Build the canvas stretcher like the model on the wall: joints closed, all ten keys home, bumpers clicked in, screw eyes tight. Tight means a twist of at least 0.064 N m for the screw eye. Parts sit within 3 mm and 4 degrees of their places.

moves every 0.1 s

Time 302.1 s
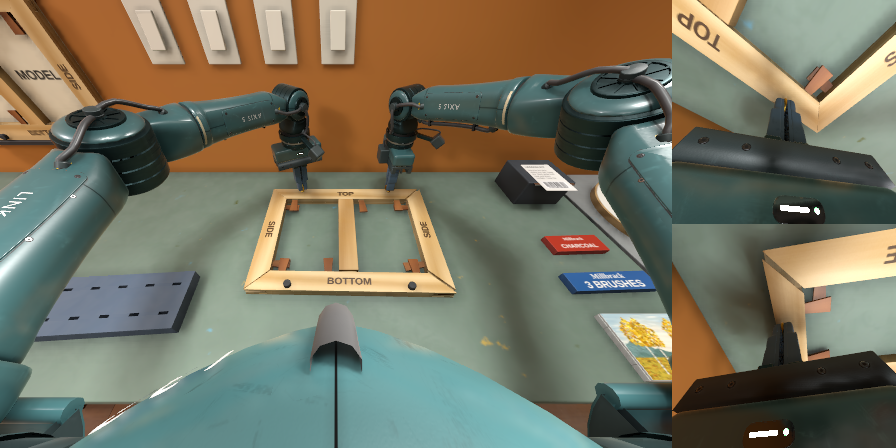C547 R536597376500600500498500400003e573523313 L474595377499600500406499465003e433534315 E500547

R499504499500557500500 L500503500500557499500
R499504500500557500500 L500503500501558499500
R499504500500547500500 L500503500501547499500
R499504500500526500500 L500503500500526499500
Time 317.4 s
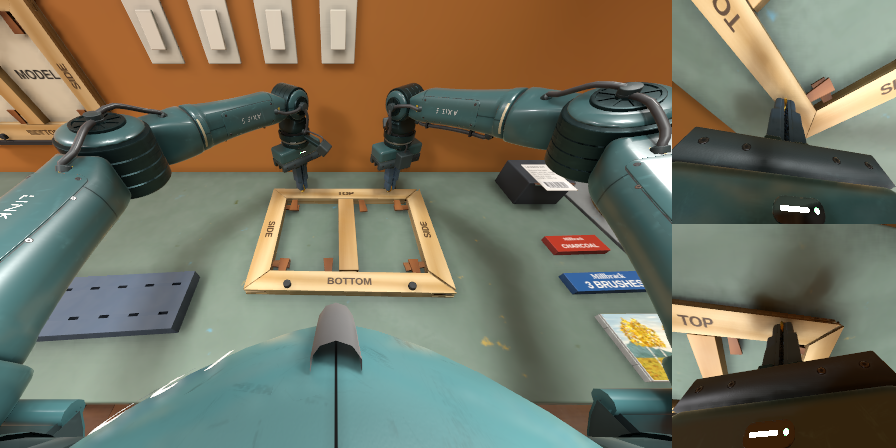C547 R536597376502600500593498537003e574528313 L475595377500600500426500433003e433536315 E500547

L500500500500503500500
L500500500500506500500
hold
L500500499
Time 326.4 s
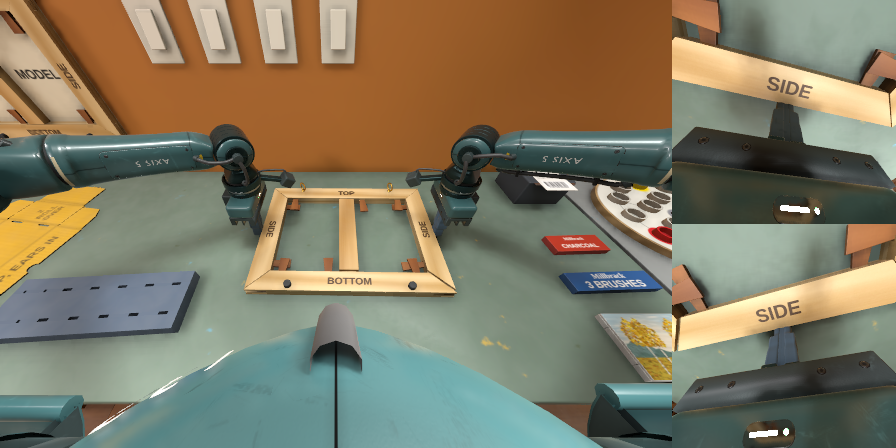C547 R559602340501600498503502600000e612527292 L452601341495600500501500400000e395534299 E500547

hold
hold
hold
hold
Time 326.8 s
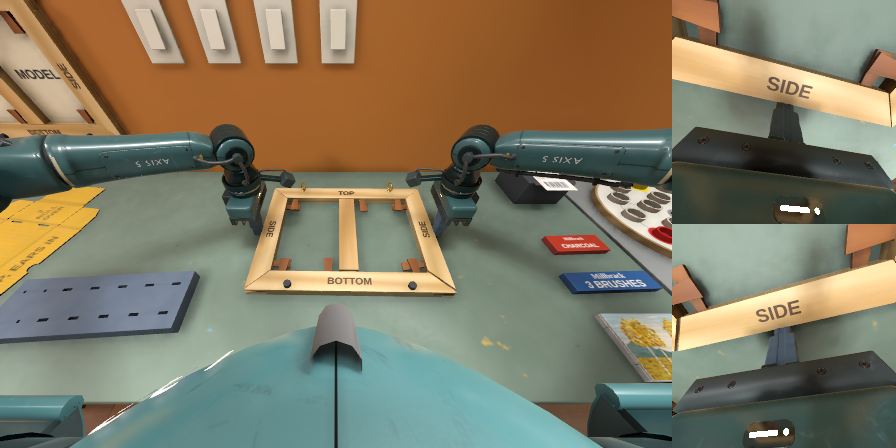C547 R559602340501600498503502600000e612527292 L452601341495600500501500400000e394534299 E500547

hold
hold
hold
hold
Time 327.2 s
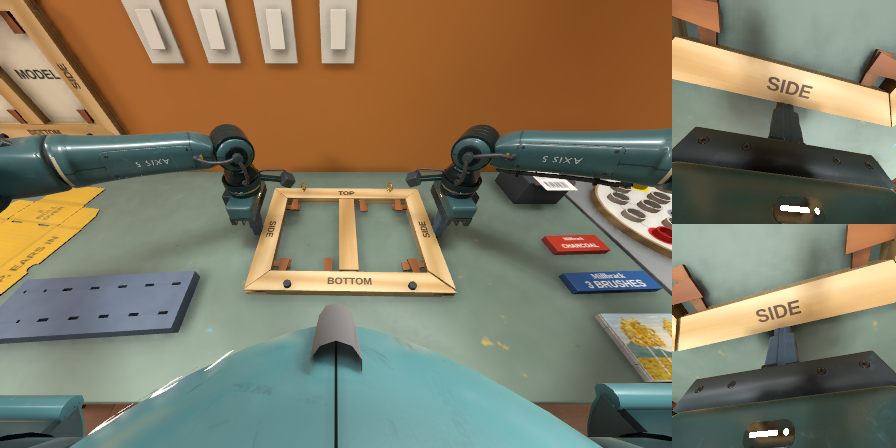C547 R559602340501600498503502600000e612527292 L452601341495600500501500400000e394534299 E500547

hold
hold
hold
hold
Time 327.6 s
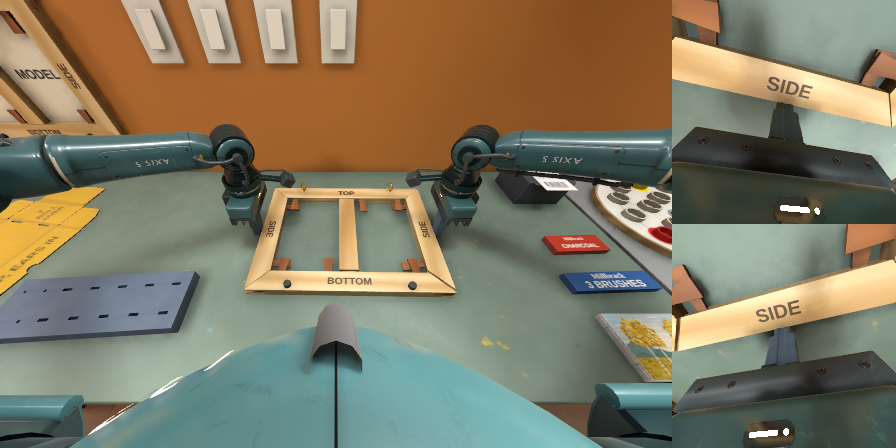C547 R559602340501600498503502600000e612527292 L452601341495600500501500400000e394534299 E500547

hold
hold
hold
hold
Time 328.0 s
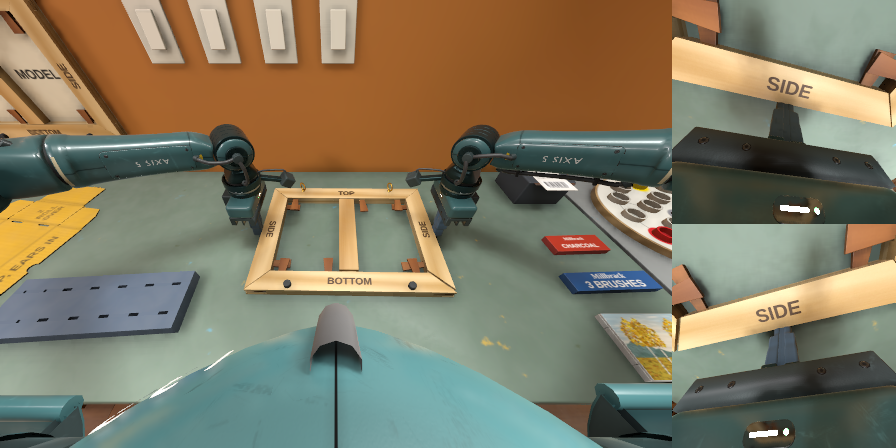C547 R559602340501600498503502600000e612527292 L452601341495600500501500400000e394534299 E500547

hold
hold
hold
hold
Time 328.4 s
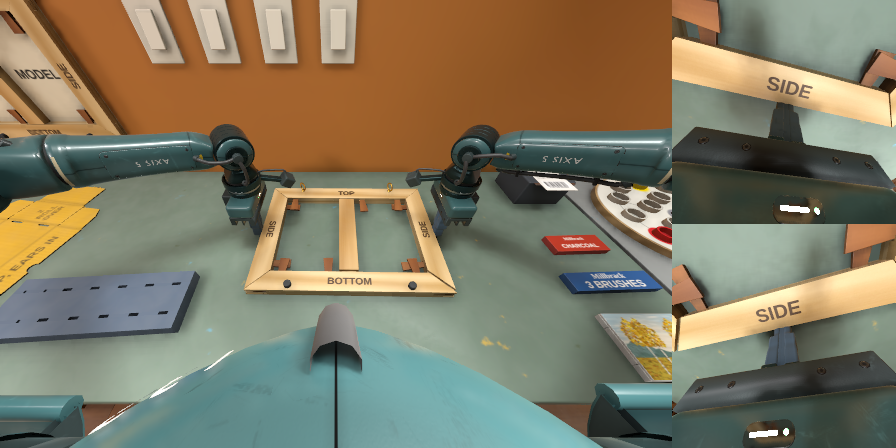C547 R559602340501600498503502600000e612527292 L452601341495600500501500400000e394534299 E500547

hold
hold
hold
hold
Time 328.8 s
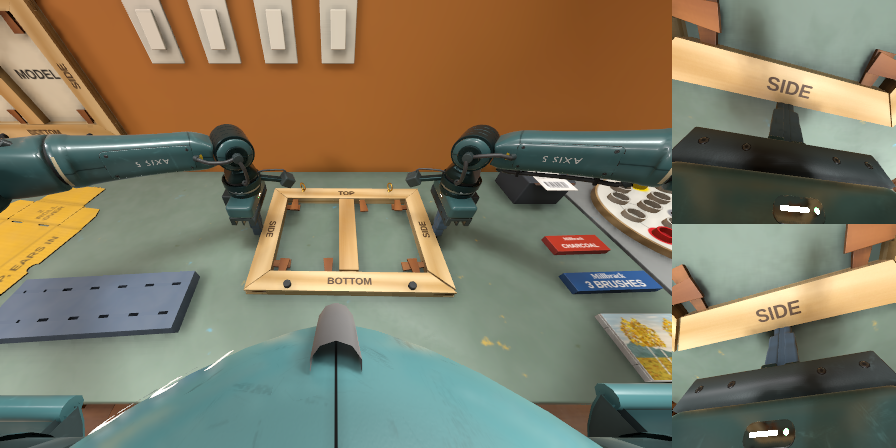C547 R559602340501600498503502600000e612527292 L452601341495600500501500400000e394534299 E500547

hold
hold
hold
hold
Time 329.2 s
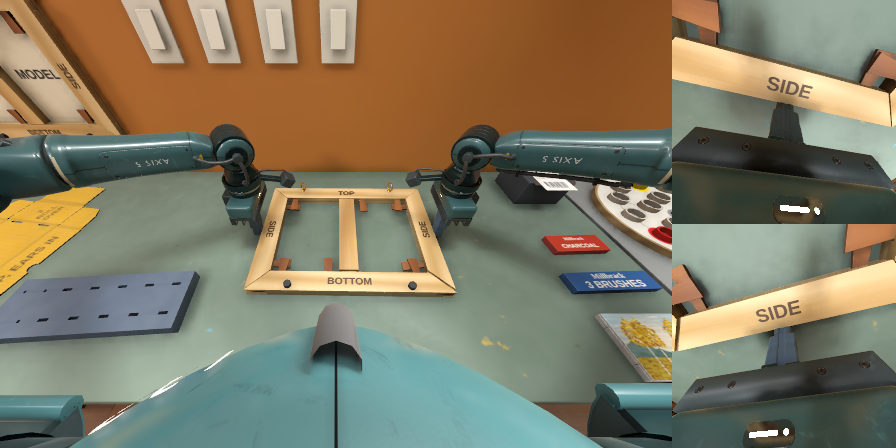C547 R559602340501600498503502600000e612527292 L452601341495600500501500400000e394534299 E500547

hold
hold
hold
hold
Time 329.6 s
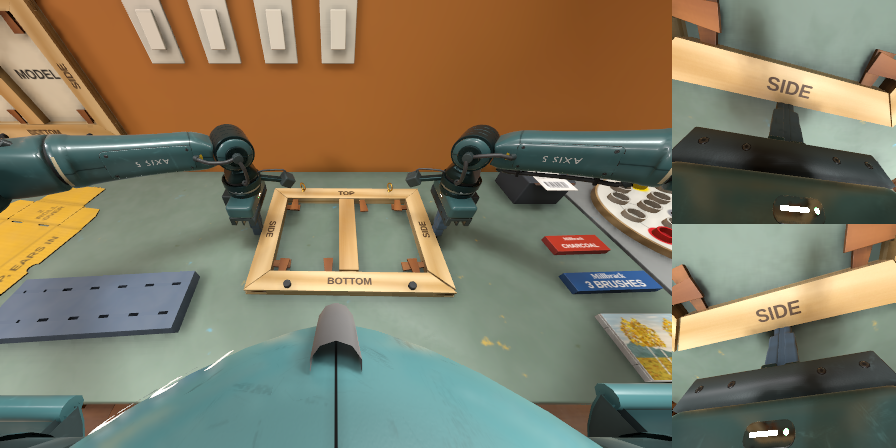C547 R559602340501600498503502600000e612527292 L452601341495600500501500400000e394534299 E500547

hold
hold
hold
hold
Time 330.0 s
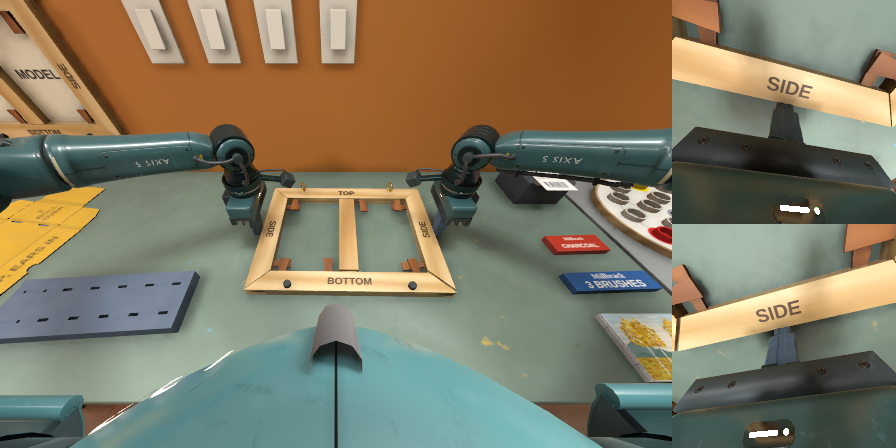C547 R559602340501600498503502600000e612527292 L452601341495600500501500400000e394534299 E500547

hold
hold
hold
hold
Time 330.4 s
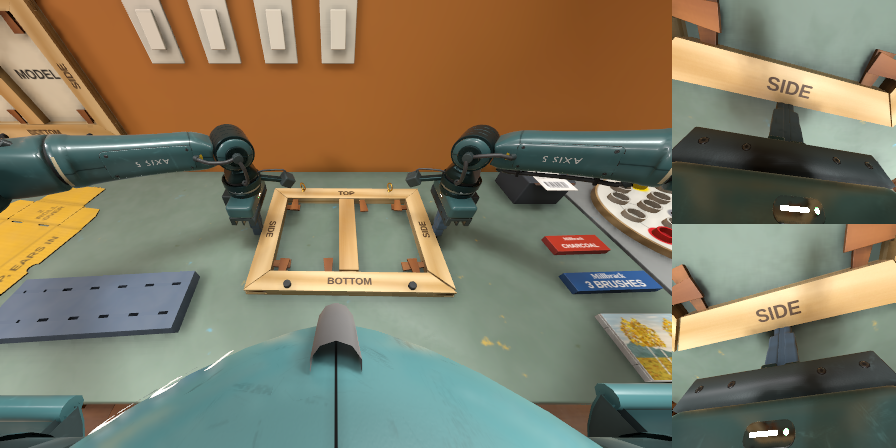C547 R559602340501600498503502600000e612527292 L452601341495600500501500400000e394534299 E500547

hold
hold
hold
hold
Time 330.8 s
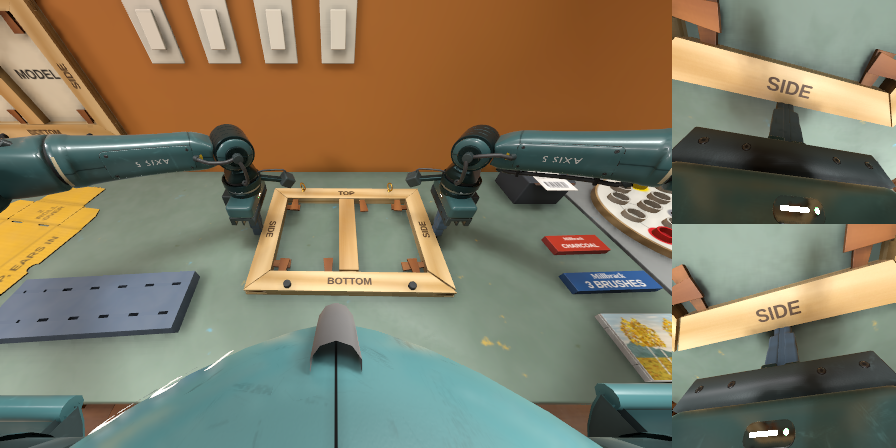C547 R559602340501600498503502600000e612527292 L452601341495600500501500400000e394534299 E500547

hold
hold
hold
hold
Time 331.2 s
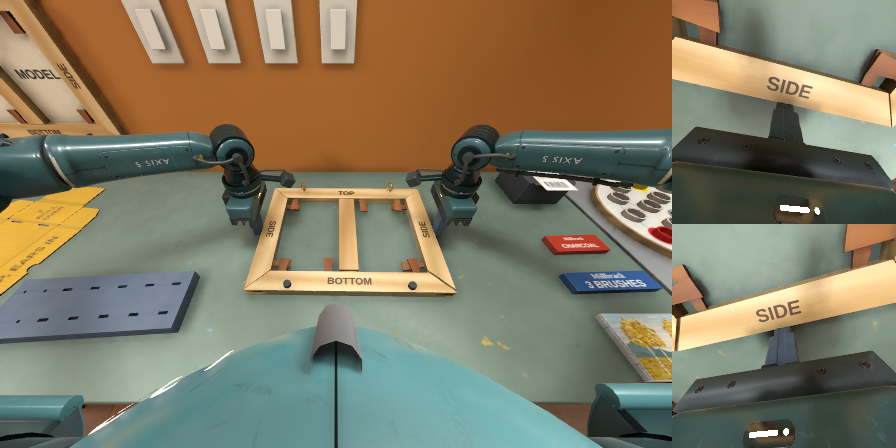C547 R559602340501600498503502600000e612527292 L452601341495600500501500400000e394534299 E500547

hold
hold
hold
hold
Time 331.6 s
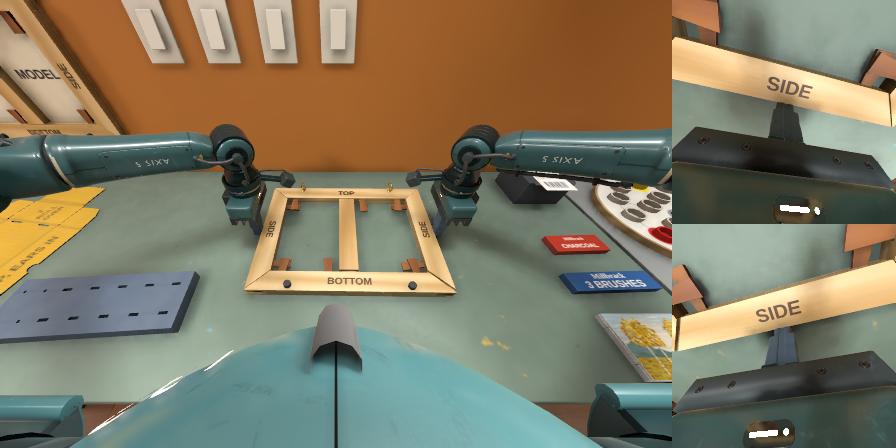C547 R559602340501600498503502600000e612527292 L452601341495600500501500400000e394534299 E500547

hold
hold
hold
hold
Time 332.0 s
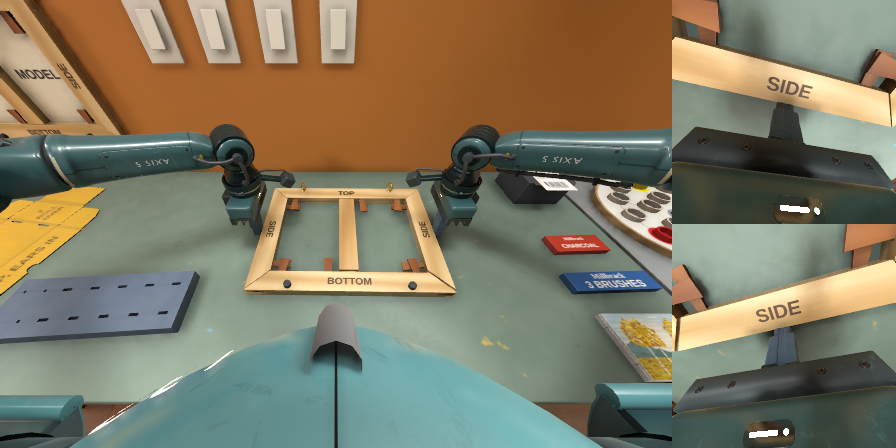C547 R559602340501600498503502600000e612527292 L452601341495600500501500400000e394534299 E500547

hold
hold
hold
L508500500
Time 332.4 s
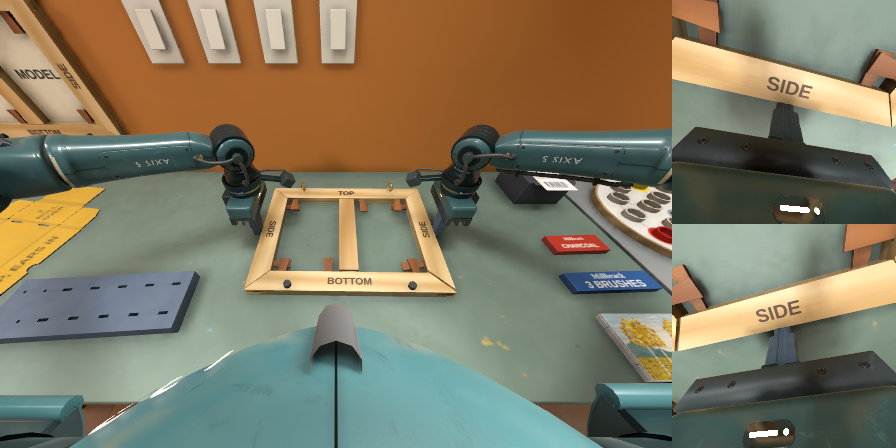C547 R559602340501600498503502600000e612527292 L452601341495600500501500400000e394534299 E500547

hold
hold
hold
hold
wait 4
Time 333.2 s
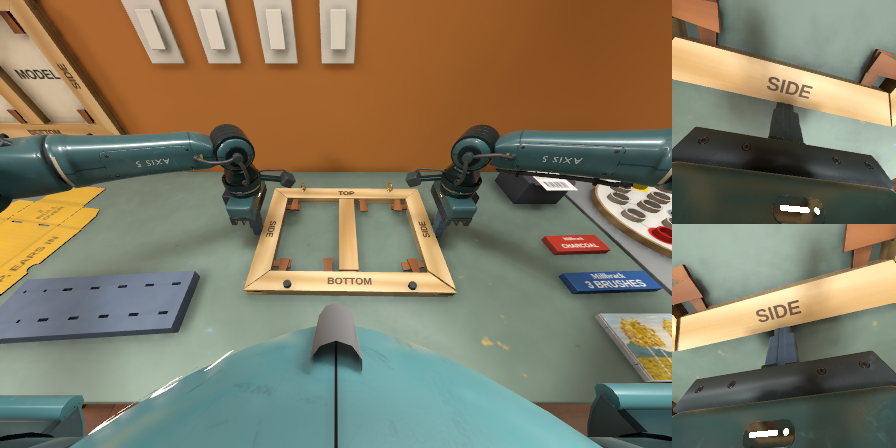C547 R559602340501600498503502600000e612527292 L452601341495600500501500400000e395534299 E500547

hold
hold
hold
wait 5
R498500500 L503500500
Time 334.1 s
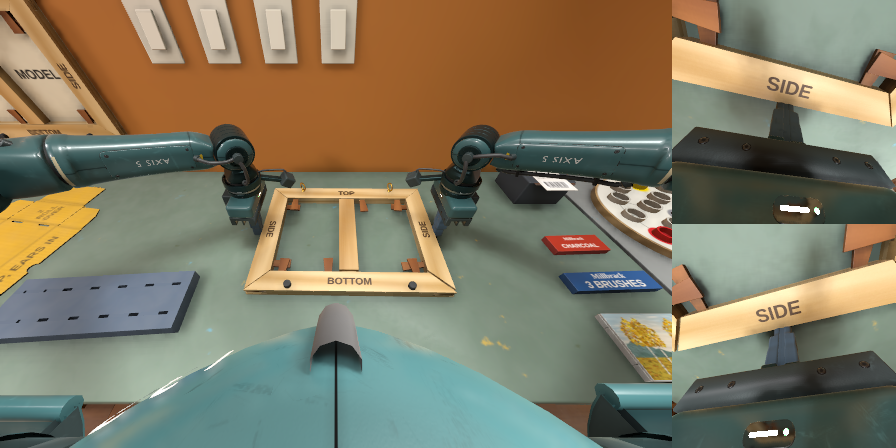C547 R559602340501600498503502600000e612527292 L452601341495600500501500400000e395534299 E500547

R503499500 L498499500
R506495499 L495495500
R507489499 L493489500
R500480496e502490496 L495478500
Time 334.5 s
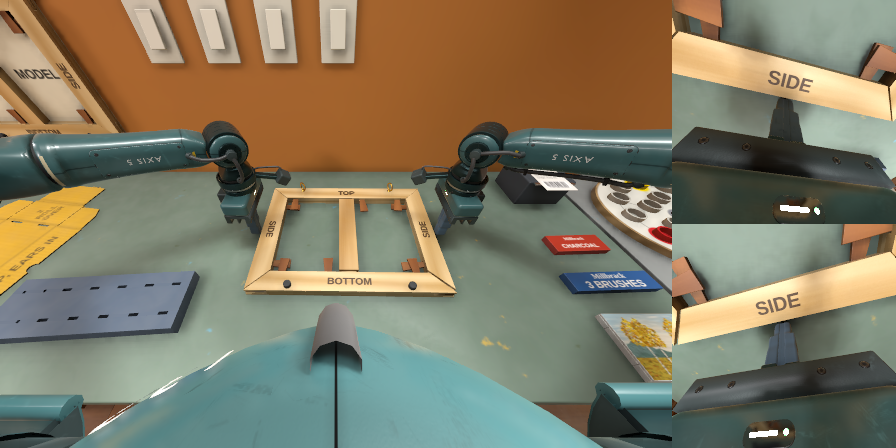C547 R561601340500600498502502600000e614527290 L451600341497600500500500400000e393533298 E500547

R491475491498500500500e498486499 L500470502501500500500
R476481480495500500500 L509468508502500500500
R462493470492500500500 L520474516504501500500
R454499463490500500500 L533484527507501500500
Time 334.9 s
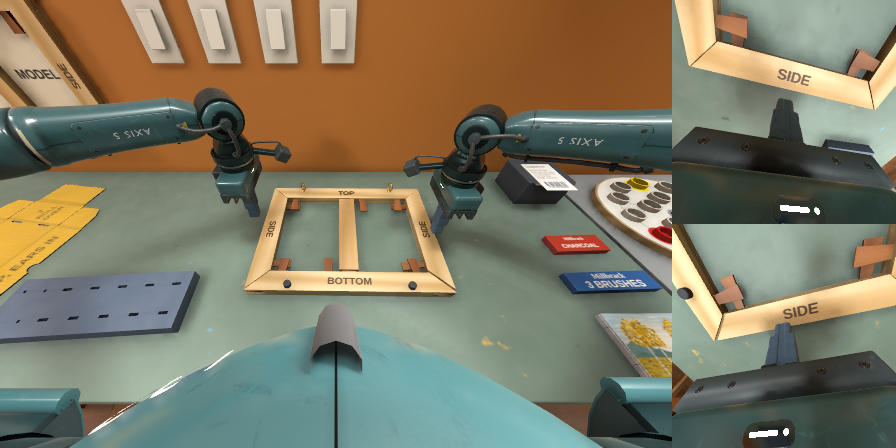C547 R552593332499600492502508600000e611523292 L454587344497600503500503400000e395528299 E500547

R451501460490500500500 L543494535509500499500
R450500459490500501500e472497522 L548499538510500499500
R450500460489500501500e470497522 L549500539510500499500
R450500460489500501500e467498522 L550500540511501499500
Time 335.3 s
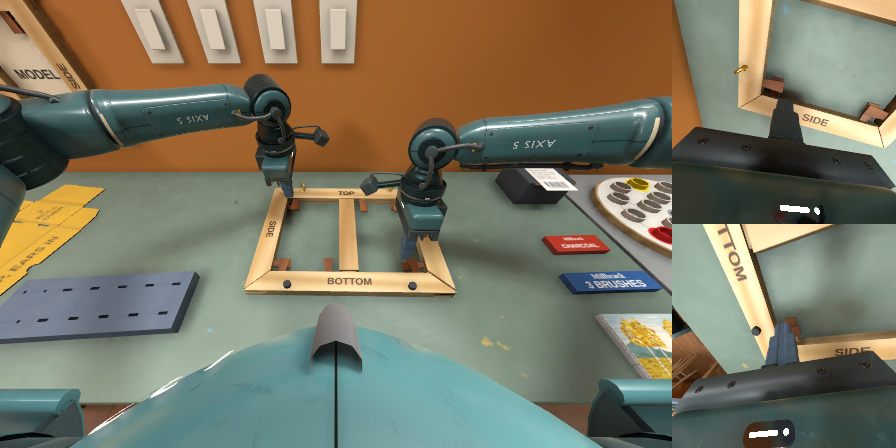C547 R534593317499598479502521598000e600522301 L470585358498599515500515401000e412528309 E500547

R451500460490500500500 L550501540511501499500
R452500461490500500500 L550501540511501499500
R456500464491500501500 L549501540511500498500
R465500472493500501500 L547503538511500498500
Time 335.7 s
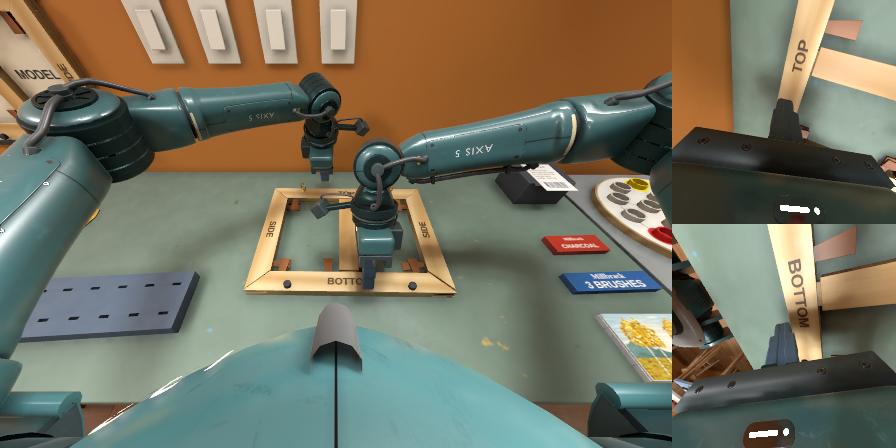C547 R511593299500593464502536593000e584523309 L493585377499595531499531405000e434529315 E500547

R476500481495500501500 L542506534510500499500
R487500491497500501500 L528513523507501500500
R496500497 L514518512504500500500
L503514505
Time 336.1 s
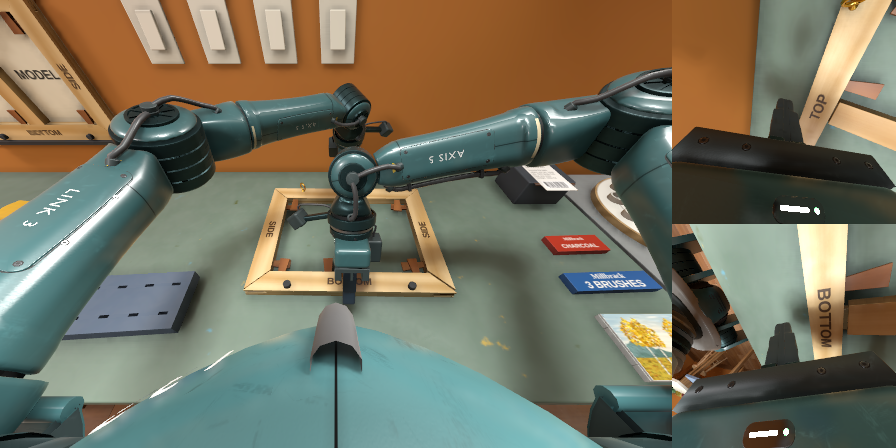C547 R505593294499591459502541591000e578524312 L506589387500592540499540408000e450534315 E500547

R500500500500500500500 L501506501
hold
hold
hold
hold
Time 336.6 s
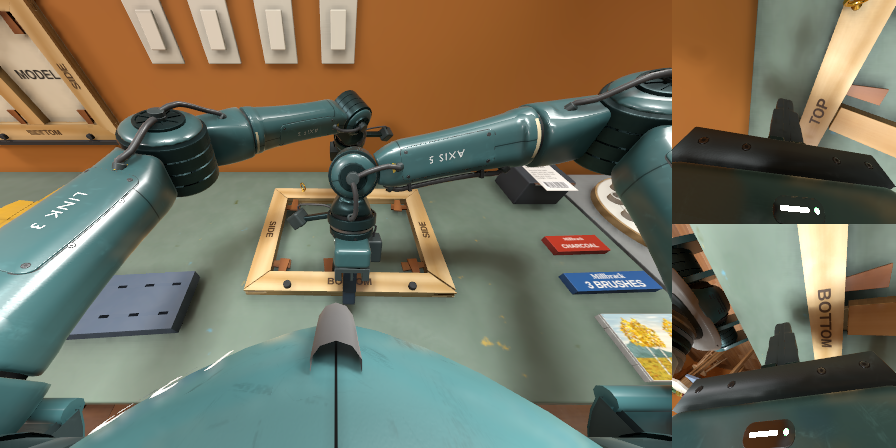C547 R505593294499591459502541591000e578524312 L506591387500592540499540408000e450535315 E500547

R501510502 L499510500501500501500
R502519504499500499500 L498519499
R502521505 L498522498501499501500
R501516506 L498516497501499501500
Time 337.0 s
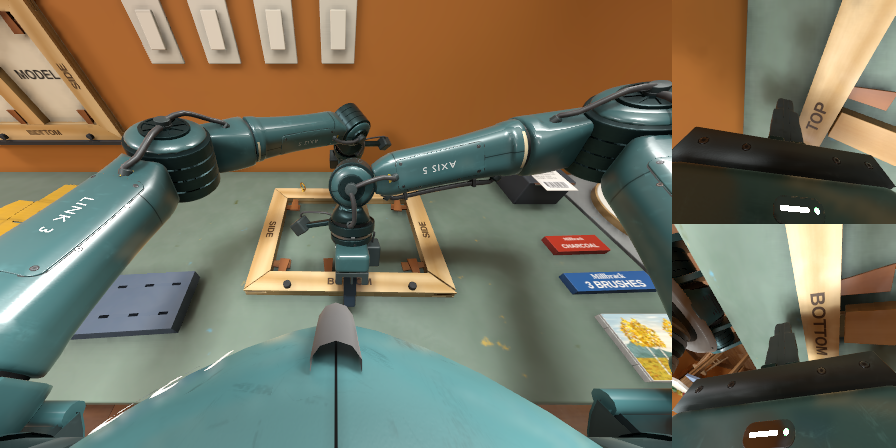C547 R505599295500591458502542591000e578528312 L505597386499591541499541409000e450537315 E500547

R501509507 L499510493
R500504508 L499504492
R500501509 L499500492
R500500508 L500499492
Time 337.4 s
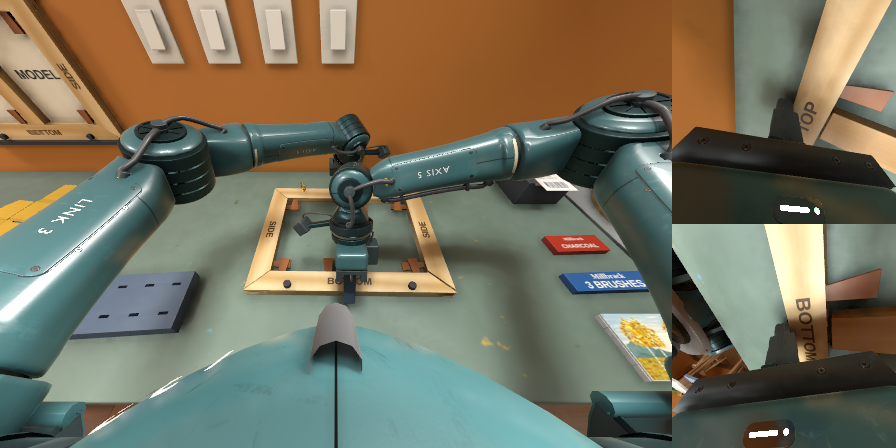C547 R505601298500591458502542591000e577530313 L505599384498591542499542409000e448538316 E500547

R500500506
L501500497
L501500497
hold
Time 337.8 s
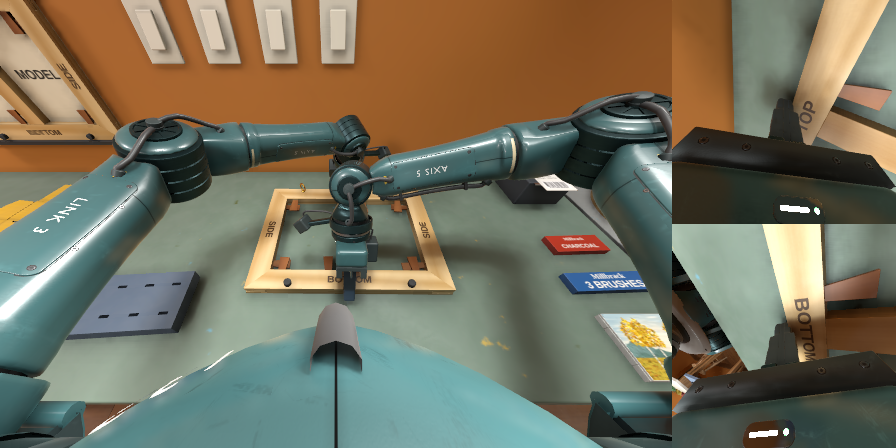C547 R505601299500591458502542591000e577530313 L505599383498590542499542409000e447538316 E500547

hold
R500499497
R500497493
R500489493
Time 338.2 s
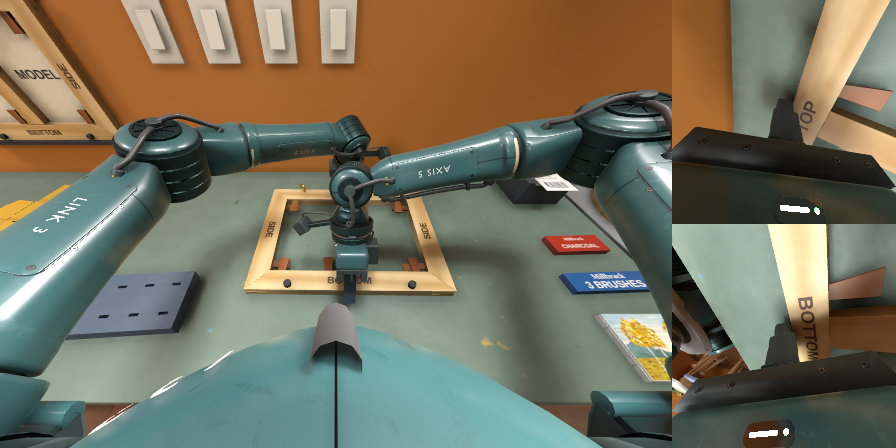C547 R506601297500591458502542591000e578530312 L505599382498591542499542409000e447537316 E500547

R500479496e504484497 L500500500
R503470499501503500500 L500500505
R507468503502508500540 L500498509
R515475508505518500540 L500487508
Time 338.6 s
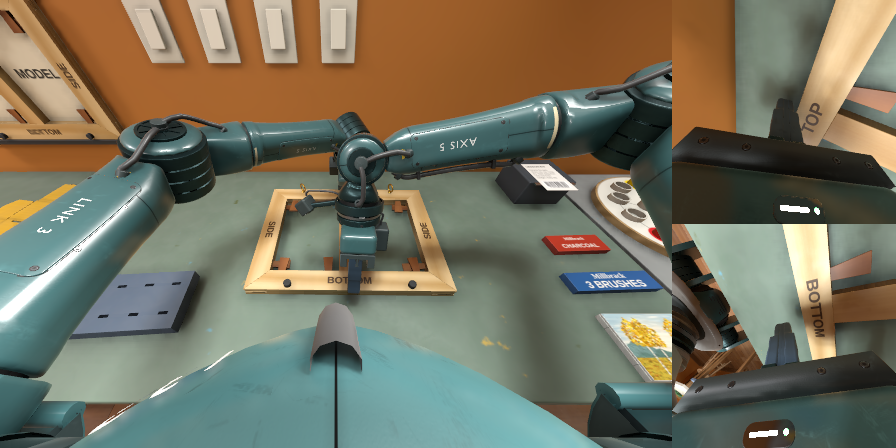C547 R507588298497592461509539592002e581522310 L505598385498591542499542409000e448538316 E500547

R523485513507527499540 L500475503
R528493515508532498540 L499467496499500500500
R530498516508534497540 L498468487497500500540
R530500517508534495540e532488476 L495476470494500500540
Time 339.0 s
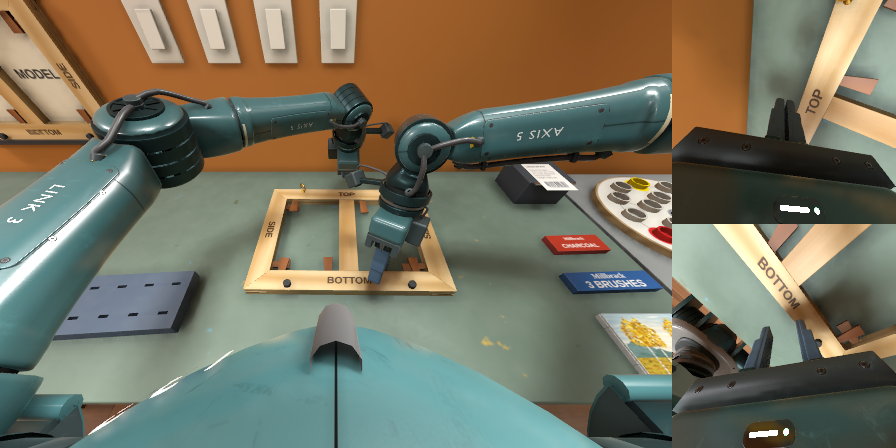C547 R518586303486596474546529584034e597517301 L504587383498592540499540408002e446531316 E500547

R531501517508534494540e526488477 L492487452492500500540e472482498
R531501516507534494540e523490478 L490495440490500500540
R532501516506534493540e520492480 L489500434488500500540
R533501516505534492540e516493482 L490501432487500499540
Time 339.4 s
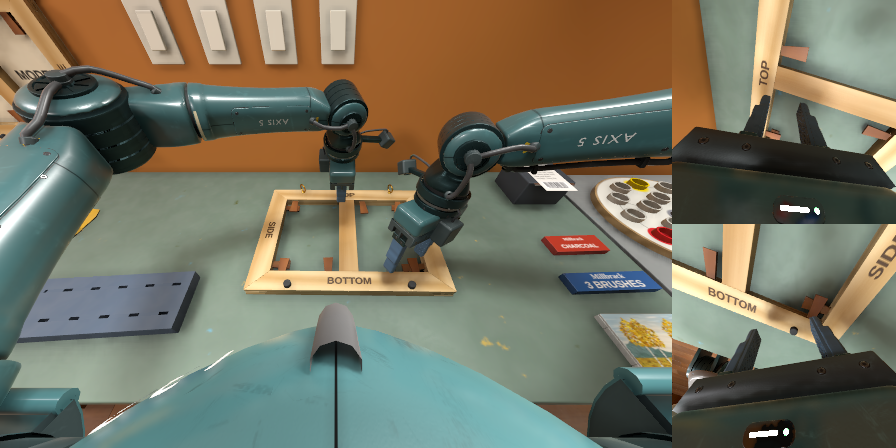C547 R532587311487599493586514548074e607513292 L500584356499597526499526403043e434526315 E500547

R533501515504534491540e512494485 L489501432487500499540
R533504514503533491500e509496488 L489501432488500500540
R530508513502531492500e507498492 L490502432488500500540
R521514509501522494500 L490503434487500500540
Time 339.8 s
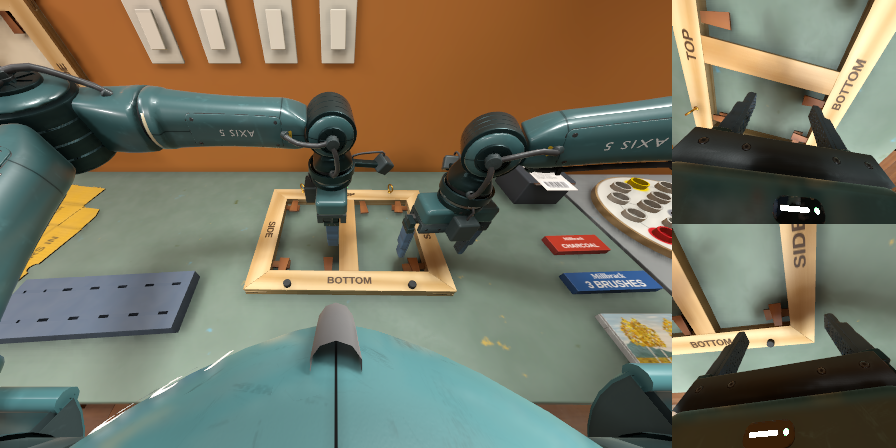C547 R544588316497600500600503509106e612511286 L497584332500599512499512401074e424525313 E500547

R511517505500511497500 L490506439488500500536
R504513502 L493514458492500500500
R501505501500501500500 L498520478495500500500
L500515492
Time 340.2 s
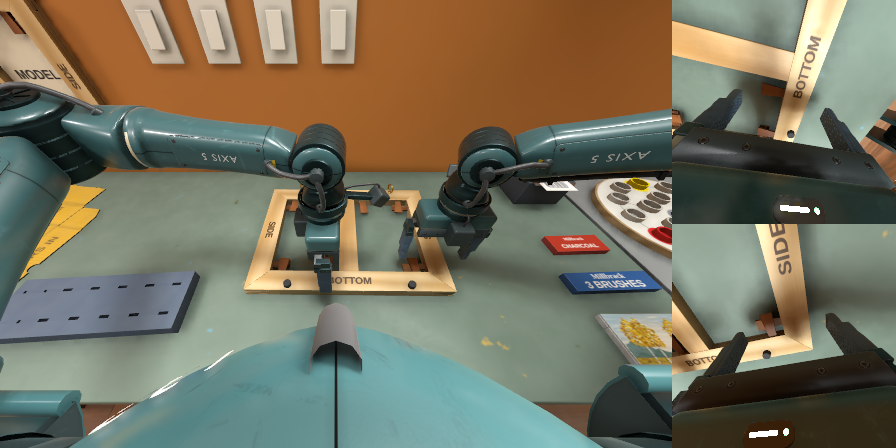C547 R547593317499600500600501499110e612513287 L494590313500600500499500400110e420528312 E500547

hold
L500501500
hold
hold
hold
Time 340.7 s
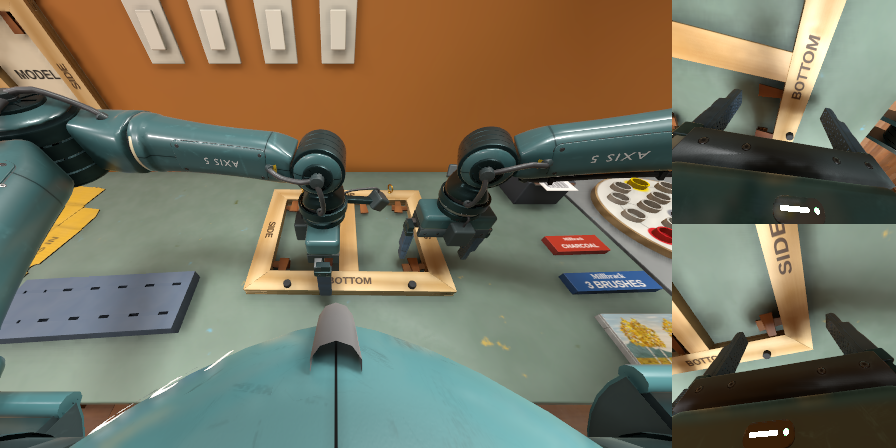C547 R547593317500600500600500499110e612513287 L494591313500600500499500400110e420529312 E500547

R499507500499500500500
R498515500
R498519500499500500500
R499517500499500500500
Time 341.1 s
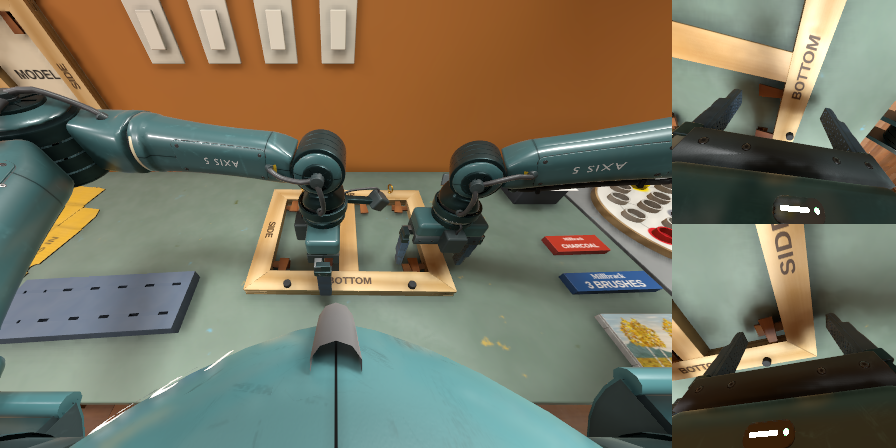C547 R546598317500600499600500499110e611515289 L494591313500600500499500400110e420529312 E500547

R500516500
R500514500
R500508500
hold
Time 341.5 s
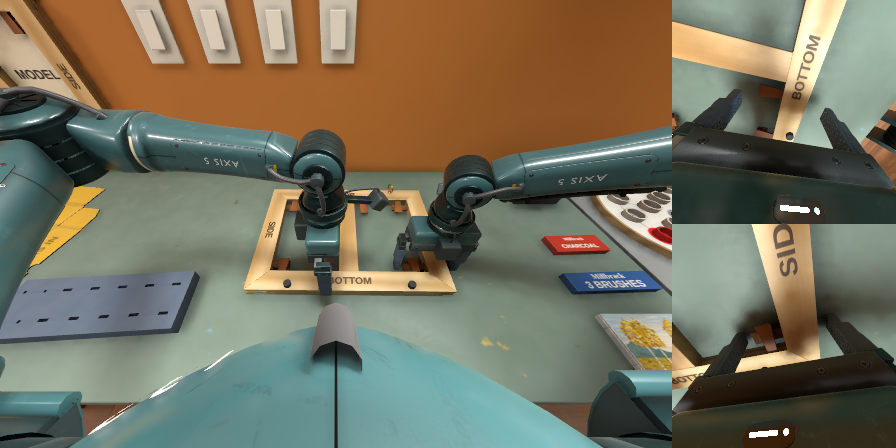C547 R546603317500600498600500499110e610518291 L494591313500600500499500400110e420529312 E500547

R500500500
hold
hold
R500500500500500500463
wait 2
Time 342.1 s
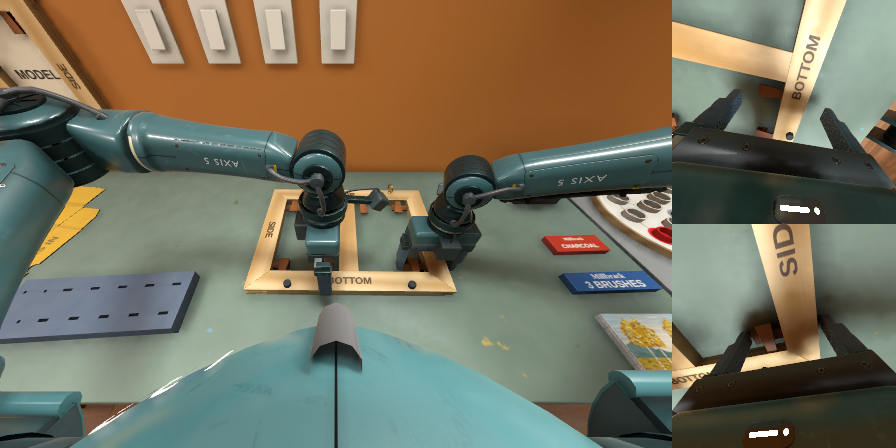C547 R546604317500600498600500499093e610518291 L494591313500600500499500400110e420529312 E500547

hold
hold
hold
hold
hold
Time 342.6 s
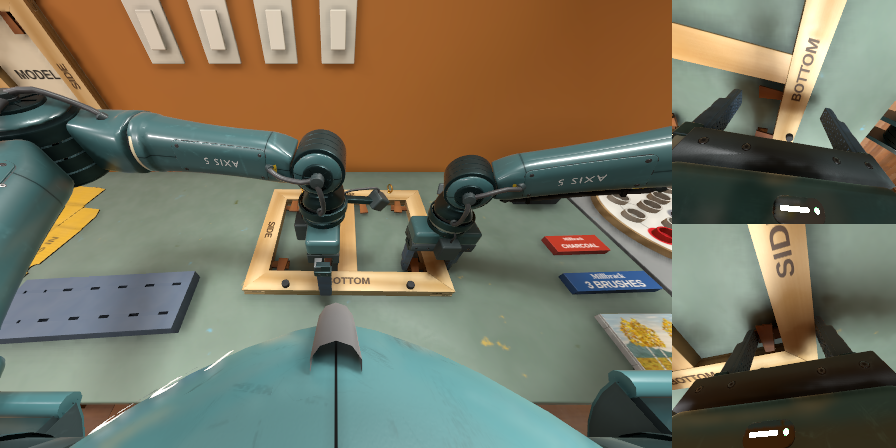C547 R546603317500600498600500499076e610518291 L494591313500600500499500400110e420529312 E500547

hold
R499500500500499500507
hold
hold
R500500500
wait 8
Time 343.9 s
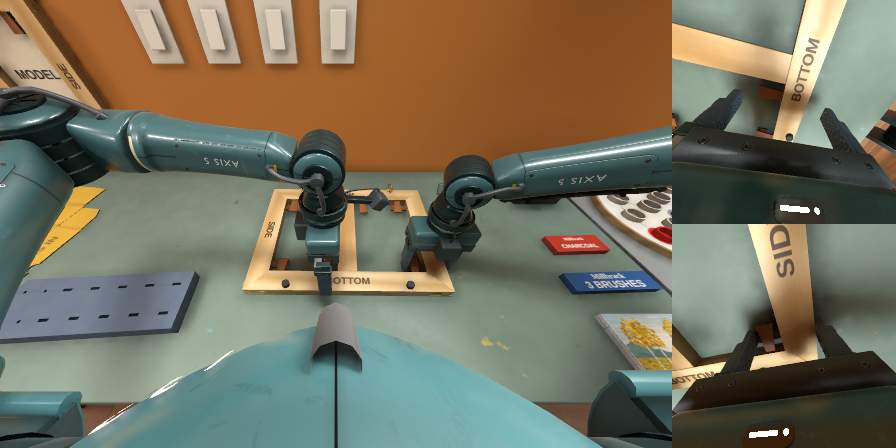C547 R546603317500600498600500499076e610518291 L494591313500600500499500400110e420529312 E500547

R500500500500500500514
hold
hold
hold
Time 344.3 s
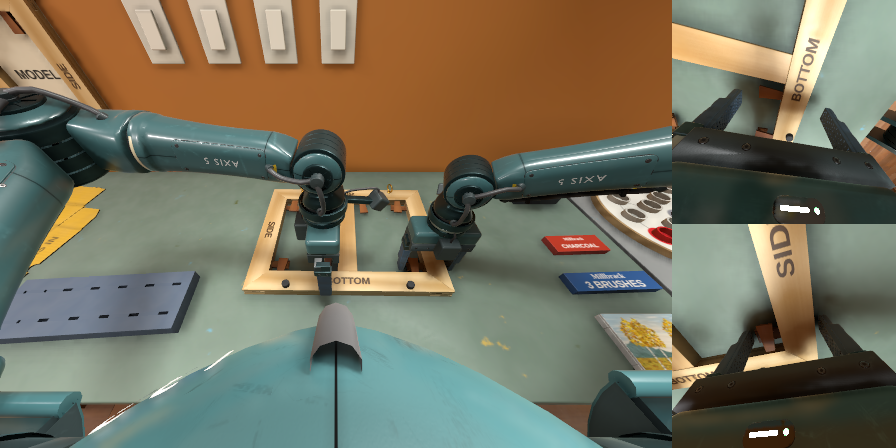C547 R546603317500600498600500499090e610518291 L494591313500600500499500400110e420529312 E500547

R500495500
R500487500e499492497
R500479504e500488495
R500476511
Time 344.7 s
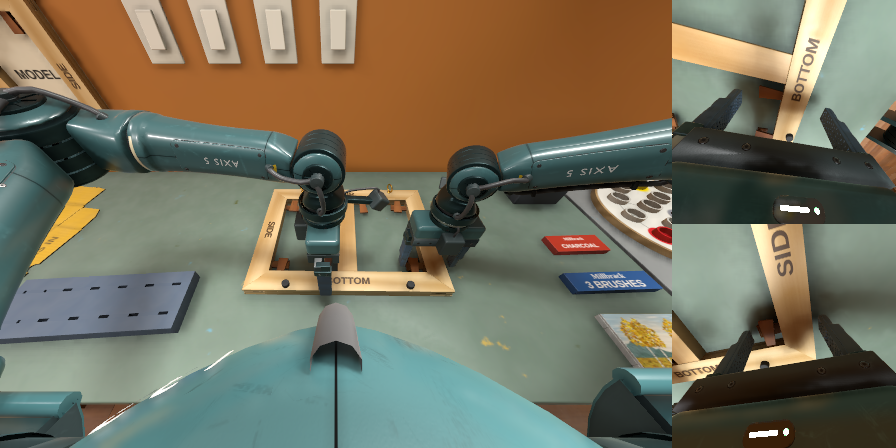C547 R546599318500600498600500499090e610515290 L494591313500600500499500400110e420529312 E500547

R501480525500500500520
R501490542
R501497553 L500500500
R501500557501500500500
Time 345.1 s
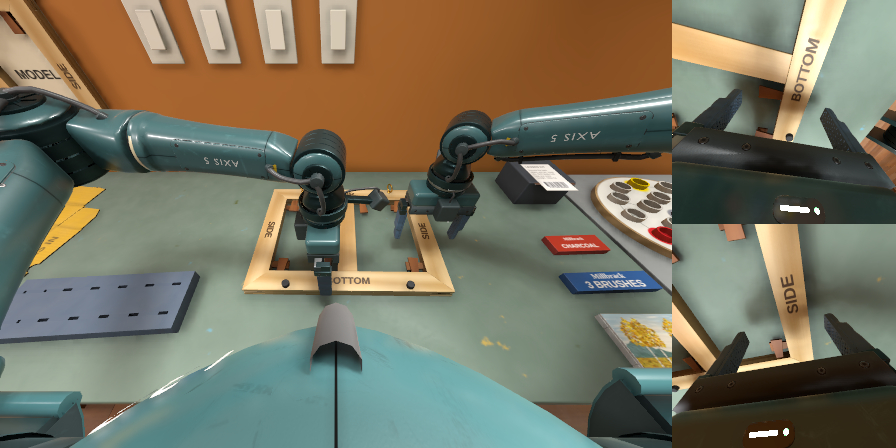C547 R547593330500600498600500499105e606514294 L494591313500600500499500400110e420529312 E500547

R501499555
R501499553e475505520
R501500546501501499500
R501500534
